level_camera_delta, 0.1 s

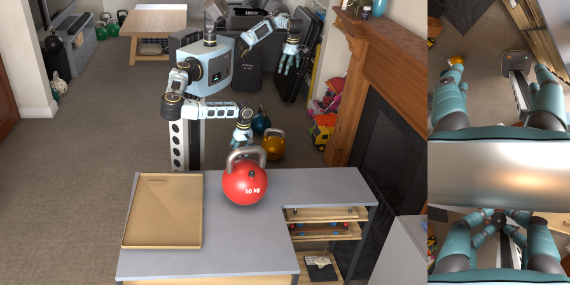R 143 954 1340, 0 100 0, -94 0 -33, 14, tips 19 -15 131, 19 15 131, -19 15 131, -19 -15 131. L 407 733 1800, 0 100 0, -60 0 -80, 112, tips 19 66 131, 19 -66 131, -19 -66 131, -19 66 131. Base. Camera 1158, 1 56 83, 100 -2 0

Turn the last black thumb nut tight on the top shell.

R500500500500428500499i500501500m500500500r500501500 L500500500 B500500500
